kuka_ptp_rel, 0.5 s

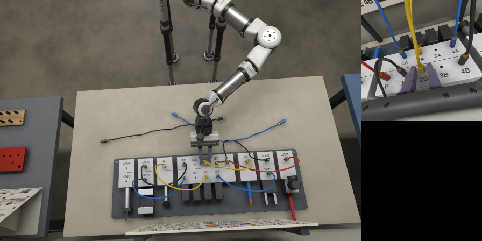R joints -52 87 101 106 151 55 -77, 906 -1 73, 82 0 -57, 0 -100 -1, 24. Torso joints 612. Base. Camera 1088 -66 1110, -33 -3 -94, 5 100 -4

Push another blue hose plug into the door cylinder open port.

PTP_REL {A1 -4.58, A2 4.11, A3 -2.55, A4 10.83, A5 -4.47, A6 6.27, A7 -2.25}
SET_torso({t1 -1.5})
